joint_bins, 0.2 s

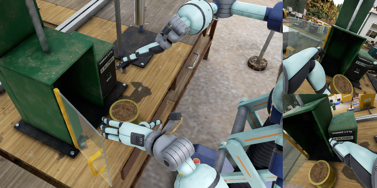R joints 81 20 -80 100 -122 58 -74, 555 129 213, -14 72 -68, 97 -3 -24, 28, tips 55 104 74, 26 141 100, 4 153 102, -17 145 98. L joints -7 49 25 133 60 -62 68, 482 326 227, 41 -70 -58, -88 -47 -5, 96, tips 15 36 106, 21 -130 107, 4 -131 108, -13 -131 104. Torso joints 382. Camera 262 709 847, 29 -59 -75, -89 -45 1

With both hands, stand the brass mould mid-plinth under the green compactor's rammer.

110 128 130 125 112 111 142 80 128 128 128 128 127 130 128 128 128 128 128 128 122 100 115 124 102 147 138 255 128 128 128 128 128 128 128 128 128 128 128 128 128
